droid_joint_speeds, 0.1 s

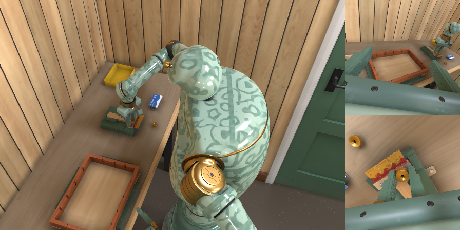R joints 42 61 -63 119 92 -102 119, 351 -289 917, -1 0 -100, 56 83 -1, 24. L joints -65 41 47 139 -51 45 -97, 272 298 1129, 67 -72 -15, -73 -68 3, 110. Torso joints 419. Base. Camera 102 727 2138, 4 -66 -75, -100 -6 1

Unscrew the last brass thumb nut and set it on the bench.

[0.00, 0.00, 0.00, 0.01, -0.01, 0.00, -2.06, 1.00, 0.00, 0.00, 0.00, 0.00, 0.00, 0.00, 0.00, 0.00, 0.000, 0.000, 0.000, 0.00]
